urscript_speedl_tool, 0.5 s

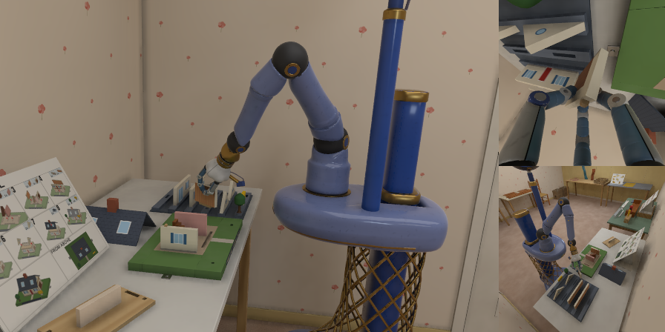R -137 429 1374, -45 78 43, -68 2 -73, 5, tips 0 -17 146, 6 5 144, -5 5 145. Base. Camera 522, 1 24 97, 100 -5 0

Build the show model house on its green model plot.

speedl(in_tool([0.074, 0.135, -0.069, -0.44, -0.01, -0.56]), a=5)
rq_move(241)
set_thumb([0.000, 0.002, -0.003])
set_index([0.000, 0.000, 0.000])
set_middle([-0.002, -0.002, 0.002])
set_base([0.000, 0.000, 0.000])
